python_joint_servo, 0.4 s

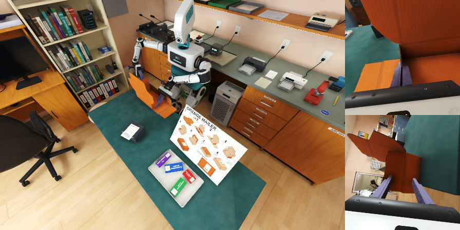R joints 98 72 -111 115 -14 24 -1, 487 -120 88, 37 88 -28, -2 -30 -95, 68. L joints 111 35 -123 123 -145 69 108, 563 139 20, 80 0 -59, -1 -100 0, 2. Torso joints 258. Base. Camera 1071 856 920, -45 -46 -77, -70 72 -2
right.servo_j([1.719, 1.256, -1.946, 2.000, -0.246, 0.423, -0.021])
right.gripper.move(0.068)
left.servo_j([1.937, 0.604, -2.154, 2.148, -2.531, 1.198, 1.883])
left.gripper.move(0.002)
torso.move(0.258)
base.move(0.000, 0.000, 0.000)

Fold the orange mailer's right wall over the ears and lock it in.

right.servo_j([2.195, 0.983, -2.346, 2.027, -0.573, 0.329, 0.457])
right.gripper.move(0.066)
left.servo_j([1.922, 0.611, -2.165, 2.149, -2.559, 1.185, 1.890])
left.gripper.move(0.000)
torso.move(0.259)
